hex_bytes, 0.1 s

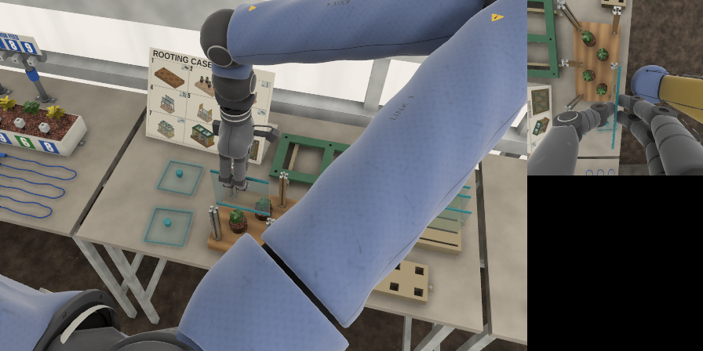R -61 774 597, -1 100 -6, -25 -6 -97, 0, tips 0 -10 176, 15 10 178, -15 10 178. Base. Camera 1111, -1 79 61, 100 1 0

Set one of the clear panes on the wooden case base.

7F68098477FD7FE7E4FFF800800800800800800800800800800800800
